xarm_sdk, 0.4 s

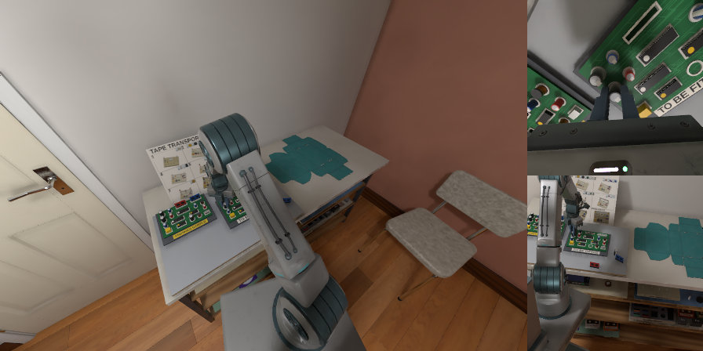R 540 166 56, 1 0 -100, -40 -92 -1, 16. Base. Camera 1 127 727, 70 -19 -69, -27 -96 0
arm.set_servo_cartesian([540.3, 166.4, 56.3, -179.7, -0.3, -23.5])
arm.set_gripper_position(126)
base.move(0.0, 0.0, 0.0)

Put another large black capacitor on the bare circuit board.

arm.set_servo_cartesian([539.3, 166.7, 38.3, -179.7, -0.2, -23.5])
arm.set_gripper_position(2)
